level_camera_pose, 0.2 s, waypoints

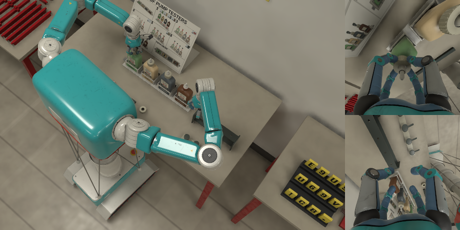R 191 1515 738, 0 100 1, -97 0 25, 50, tips 0 -32 123, 32 0 123, 0 32 123, -32 0 123. L -130 1637 1137, 0 100 0, 78 0 -63, 30, tips 0 21 123, 22 0 123, 0 -22 122, -21 0 123. Base. Camera 1796, 4 91 42, 100 -4 0
R548879435500600501403500525050t500500500i500500500m500500500r500500500 L467909534500600500578500437030t500500500i500500500m500500500r500500500 B500500500

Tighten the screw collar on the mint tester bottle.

Rr499500500 L468909534499600500539500408015t500490496i484500493m500514494r515500493
